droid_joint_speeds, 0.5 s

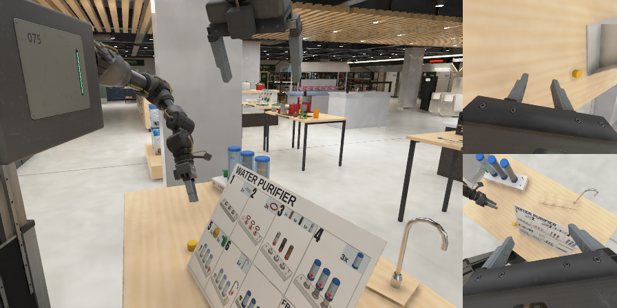R joints 105 33 -68 106 -84 14 -75, 531 -119 487, 21 46 -86, 91 -42 0, 110. L joints 44 73 -88 124 -29 -22 -62, 350 311 75, 26 -41 -87, -5 -91 41, 46. Torso joints 844. Base. Camera 487 -605 480, -1 97 -26, 100 0 0

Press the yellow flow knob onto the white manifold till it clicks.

[0.00, 0.00, 0.00, 0.00, 0.00, 0.00, 0.00, 0.00, 0.13, -0.71, -0.05, -0.03, -0.31, -0.39, -1.11, 0.55, 0.001, 0.000, 0.000, 0.000]
